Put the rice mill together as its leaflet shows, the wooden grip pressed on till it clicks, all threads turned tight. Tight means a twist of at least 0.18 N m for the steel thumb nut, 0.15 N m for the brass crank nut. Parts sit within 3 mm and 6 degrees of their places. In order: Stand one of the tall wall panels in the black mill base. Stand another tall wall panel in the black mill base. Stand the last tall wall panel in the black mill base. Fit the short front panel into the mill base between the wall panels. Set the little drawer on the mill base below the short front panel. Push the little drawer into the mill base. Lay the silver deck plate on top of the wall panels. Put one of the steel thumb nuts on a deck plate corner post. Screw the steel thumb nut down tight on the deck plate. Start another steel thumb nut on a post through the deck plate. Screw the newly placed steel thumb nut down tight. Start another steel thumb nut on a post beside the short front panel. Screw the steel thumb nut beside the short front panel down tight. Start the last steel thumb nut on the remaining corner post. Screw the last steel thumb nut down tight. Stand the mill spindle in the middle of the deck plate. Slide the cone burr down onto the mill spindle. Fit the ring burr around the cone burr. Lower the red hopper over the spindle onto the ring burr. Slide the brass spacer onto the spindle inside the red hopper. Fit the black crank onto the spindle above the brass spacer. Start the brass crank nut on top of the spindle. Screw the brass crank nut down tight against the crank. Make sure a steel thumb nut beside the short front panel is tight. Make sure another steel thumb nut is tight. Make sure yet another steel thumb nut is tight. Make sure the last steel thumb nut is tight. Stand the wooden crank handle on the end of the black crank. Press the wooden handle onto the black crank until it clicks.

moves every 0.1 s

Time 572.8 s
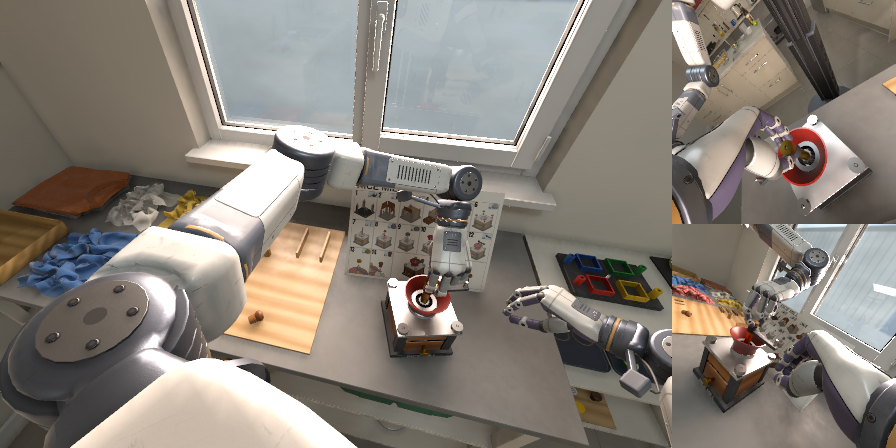C544 R595637323454584530460451578002t515538624i521555626m504555626r487556622l473558609e598617217 L555634342500600500513500599016t515469623i524437625m506438624r490460564l479461558e487563350

R527493495482508500500 Lt504472488i497517493m499512495r500500497l501499497
R527493495482509500500 Lt504473489i497518493r500500497l501499497
R527494495482509500500 Lt504476491i497517494m500510496r500500497
R527494495482509500500 Lt503479493i498514496m501508497r500500497l500500498
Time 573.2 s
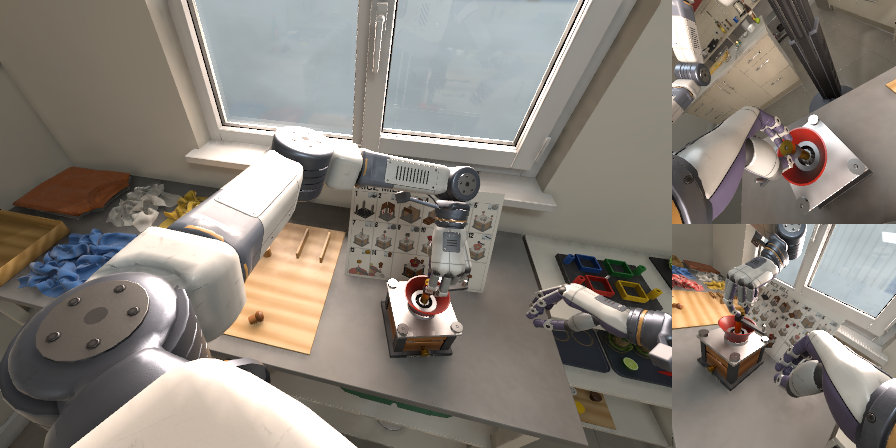C544 R605636320456589514470471591002t515538624i521555626m504555626r487556622l473558609e605610218 L555635342500600500511500599016t514469624i523437625m505438624r490460561l479460555e487564351

R527493495482508500500 Lt503483495i499512497m501507498r500500497l500500498
R527493495482508500500 Lt502486496i499511497m500505498l500500498
R526493495483508499500 Lt502489497i499509498m500503499r500499498l500499498
R521495496486507499500 Lt501492498i499507498m500501500
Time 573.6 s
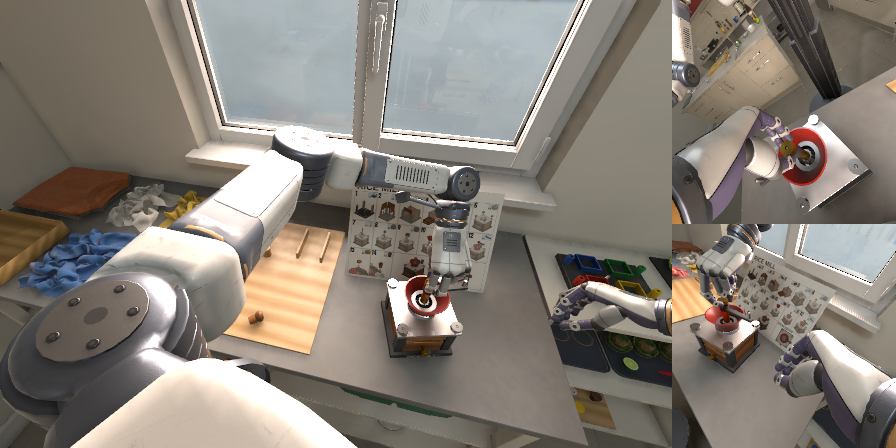C544 R615633318457590498480493598002t515538624i521555626m504555626r487556622l473558609e610601222 L555634342500600500511500599017t515470624i524437626m506438624r490460558l479459552e486564351

R515496497490505500500 Lt501494498i499506498l500499499
R508498499 Lt501494499m500501500r499499499l500499499
Lt501494499i499505499r499498499
Lt501491498i499506498m500502499
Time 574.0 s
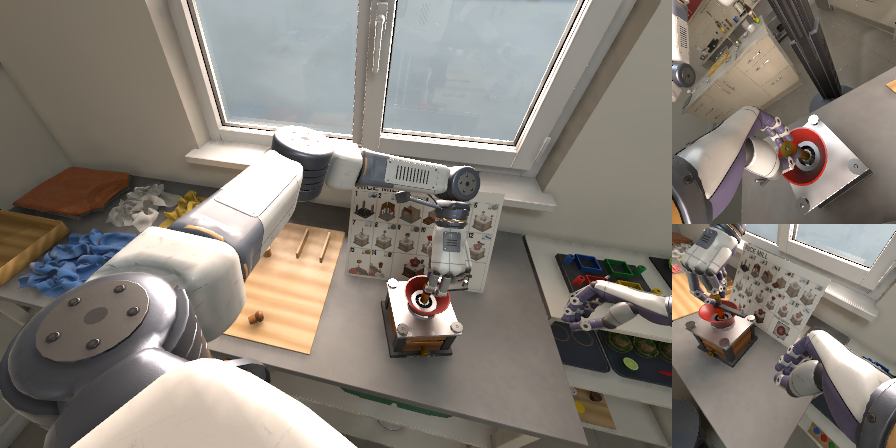C544 R619632317457590493484500599002t515538624i521555626m504555626r487556622l473558609e612598224 L555634342500600500511500599018t515471624i524437626m506438625r490458557l478458551e486564351

R500500500500500499500 Lt502490497i499507498
Lt501491498
Li499506498m500501499r500499499
Lt502490497i498507498m500502499
hold
